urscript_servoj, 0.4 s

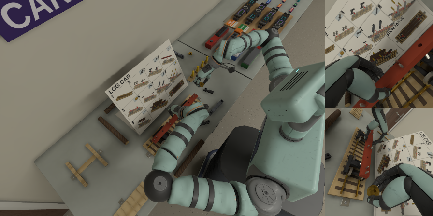R joints 64 84 -33 130 114 -76 36, 437 -188 986, 0 0 -100, 64 76 0, 16, tips 13 25 105, 19 55 105, 6 52 105. L joints 103 49 -76 124 88 -98 118, 475 23 950, 3 -1 -100, -97 22 -3, 18, tips 14 -23 105, 21 -54 105, 5 -54 105. Torso joints 176. Base. Camera 321 376 1711, 27 -42 -87, -88 -48 -4
servoj([1.1143, 1.4676, -0.5698, 2.2775, 1.9873, -1.3284, 0.6285]) # right
rq_move(203) # right
set_thumb([0.013, 0.025, 0.105]) # right
set_index([0.019, 0.055, 0.105]) # right
set_middle([0.006, 0.052, 0.105]) # right
servoj([1.7913, 0.8635, -1.3258, 2.1584, 1.5348, -1.7134, 2.0569]) # left
rq_move(197) # left
set_thumb([0.014, -0.023, 0.105]) # left
set_index([0.021, -0.054, 0.105]) # left
set_middle([0.005, -0.054, 0.105]) # left
set_torso([0.176])
set_base([0.000, 0.000, 0.0000])

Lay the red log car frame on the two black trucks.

rq_move(250) # right
set_thumb([0.014, 0.036, 0.101]) # right
set_index([0.018, 0.047, 0.103]) # right
set_middle([0.006, 0.049, 0.103]) # right
servoj([1.7823, 0.8574, -1.3321, 2.1551, 1.5267, -1.7109, 2.0567]) # left
rq_move(242) # left
set_thumb([0.017, -0.046, 0.096]) # left
set_index([0.019, -0.042, 0.101]) # left
set_middle([0.005, -0.045, 0.101]) # left
set_base([0.000, 0.000, 0.0002])
